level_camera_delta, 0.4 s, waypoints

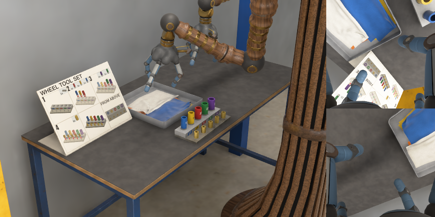R 202 933 2301, -1 100 0, -89 -1 46, 100, tips 0 -59 179, 146 0 157, 0 60 179, -146 0 157. L -8 934 2028, -12 99 11, 88 16 -45, 100, tips 0 60 179, 146 0 157, 0 -60 179, -146 0 157. Base. Camera 1166, 0 47 88, 100 0 0

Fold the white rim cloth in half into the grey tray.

R534477511500500499501t500500500i500500500m500500500r501500500 L510477476502499504501t500500500i500500500m500500500r500500500 B500500500
